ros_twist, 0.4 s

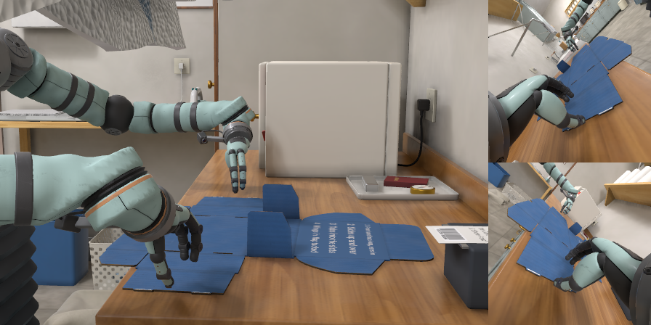R 509 -243 32, 11 33 -94, 31 89 34, 40, tips 13 13 104, 18 66 105, 3 66 105. L 545 257 32, 6 -34 -94, -18 92 -34, 40, tips 13 -13 105, 18 -66 105, 4 -66 105. Base. Camera 645 -1000 298, -7 98 -17, 100 7 0

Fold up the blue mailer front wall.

right_twist: {linear: {x: 0.001, y: 0.025, z: -0.025}, angular: {x: -0.02, y: -0.02, z: 0.02}}
right_gripper: {position: 0.040}
right_thumb: {thumb_x: 0.000, thumb_y: 0.000, thumb_z: 0.000}
right_index: {index_x: 0.000, index_y: 0.000, index_z: 0.000}
right_middle: {middle_x: 0.000, middle_y: 0.000, middle_z: 0.000}
left_twist: {linear: {x: -0.003, y: -0.023, z: -0.026}, angular: {x: 0.00, y: 0.00, z: 0.00}}
left_gripper: {position: 0.040}
left_thumb: {thumb_x: 0.000, thumb_y: 0.000, thumb_z: 0.000}
left_index: {index_x: 0.000, index_y: 0.000, index_z: 0.000}
left_middle: {middle_x: 0.000, middle_y: 0.000, middle_z: 0.000}
cmd_vel: {linear: {x: 0.000, y: 0.000}, angular: {z: 0.000}}
